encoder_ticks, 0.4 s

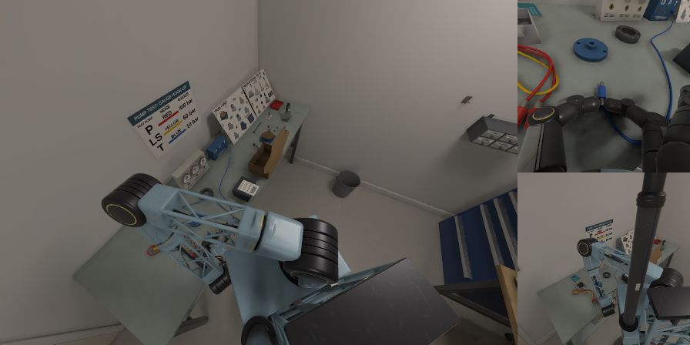R joints -53 77 17 136 52 -90 97, 370 311 11, 84 8 -54, 17 -98 13, 6, tips 0 -19 159, 30 124 157, 0 11 160, -30 126 155. Torso joints 694. Base. Camera 8 176 987, 56 -23 -80, -38 -93 0
1444,2925,2236,3595,2636,1023,3151,6,0,-19,159,30,124,157,0,11,160,-30,126,155,694,0,0,2048

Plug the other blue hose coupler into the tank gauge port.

1444,2931,2234,3591,2638,1021,3156,0,0,-14,156,30,120,160,0,3,158,-30,121,160,693,0,0,2048
